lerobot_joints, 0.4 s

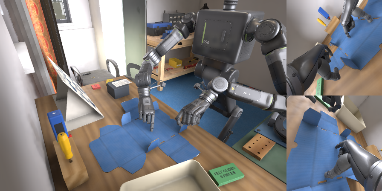R joints 48 17 -61 73 61 -54 -24, 504 10 14, 1 1 -100, 42 91 1, 69, tips 16 -12 122, 15 101 125, 6 44 74, -10 40 66, -21 39 60. L joints 16 42 -44 123 2 -70 39, 424 182 68, 25 15 -96, -94 26 -20, 29, tips 16 -17 107, 16 -78 108, 6 -43 74, -10 -41 66, -21 -39 60. Torso joints 371. Base. Camera 897 515 553, -50 -70 -51, -82 58 0
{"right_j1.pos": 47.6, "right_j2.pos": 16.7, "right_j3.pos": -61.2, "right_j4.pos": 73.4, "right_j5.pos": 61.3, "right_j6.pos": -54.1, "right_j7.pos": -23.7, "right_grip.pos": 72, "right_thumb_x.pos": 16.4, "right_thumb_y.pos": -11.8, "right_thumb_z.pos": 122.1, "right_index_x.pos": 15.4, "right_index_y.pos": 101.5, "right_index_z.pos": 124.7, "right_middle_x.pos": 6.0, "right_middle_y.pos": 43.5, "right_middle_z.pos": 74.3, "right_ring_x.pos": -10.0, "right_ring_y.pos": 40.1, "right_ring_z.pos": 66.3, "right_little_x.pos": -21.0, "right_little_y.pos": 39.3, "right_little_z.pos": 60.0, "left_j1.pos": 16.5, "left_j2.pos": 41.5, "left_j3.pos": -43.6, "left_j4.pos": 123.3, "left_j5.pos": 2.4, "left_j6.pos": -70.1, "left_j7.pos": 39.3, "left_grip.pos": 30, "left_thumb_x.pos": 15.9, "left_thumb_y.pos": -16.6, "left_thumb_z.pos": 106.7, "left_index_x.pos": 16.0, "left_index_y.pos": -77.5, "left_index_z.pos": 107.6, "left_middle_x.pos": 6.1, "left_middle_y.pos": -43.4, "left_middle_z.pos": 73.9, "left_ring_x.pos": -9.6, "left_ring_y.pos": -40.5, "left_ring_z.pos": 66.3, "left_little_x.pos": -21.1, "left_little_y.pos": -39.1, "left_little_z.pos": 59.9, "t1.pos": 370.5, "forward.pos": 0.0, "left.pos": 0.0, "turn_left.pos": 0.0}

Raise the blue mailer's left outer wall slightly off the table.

{"right_j1.pos": 46.6, "right_j2.pos": 16.5, "right_j3.pos": -61.7, "right_j4.pos": 71.9, "right_j5.pos": 61.6, "right_j6.pos": -53.3, "right_j7.pos": -25.0, "right_grip.pos": 57, "right_thumb_x.pos": 18.7, "right_thumb_y.pos": -8.1, "right_thumb_z.pos": 122.7, "right_index_x.pos": 18.8, "right_index_y.pos": 91.3, "right_index_z.pos": 127.4, "right_middle_x.pos": 6.0, "right_middle_y.pos": 43.5, "right_middle_z.pos": 73.7, "right_ring_x.pos": -10.1, "right_ring_y.pos": 40.1, "right_ring_z.pos": 66.8, "right_little_x.pos": -20.7, "right_little_y.pos": 39.3, "right_little_z.pos": 60.1, "left_j1.pos": 15.8, "left_j2.pos": 43.2, "left_j3.pos": -41.5, "left_j4.pos": 119.2, "left_j5.pos": 9.4, "left_j6.pos": -62.6, "left_j7.pos": 39.9, "left_grip.pos": 30, "left_thumb_x.pos": 15.4, "left_thumb_y.pos": -16.6, "left_thumb_z.pos": 106.7, "left_index_x.pos": 15.6, "left_index_y.pos": -77.6, "left_index_z.pos": 107.5, "left_middle_x.pos": 6.1, "left_middle_y.pos": -43.4, "left_middle_z.pos": 74.0, "left_ring_x.pos": -9.7, "left_ring_y.pos": -40.6, "left_ring_z.pos": 66.4, "left_little_x.pos": -20.5, "left_little_y.pos": -39.1, "left_little_z.pos": 59.5, "t1.pos": 370.1, "forward.pos": 0.0, "left.pos": 0.0, "turn_left.pos": 0.0}
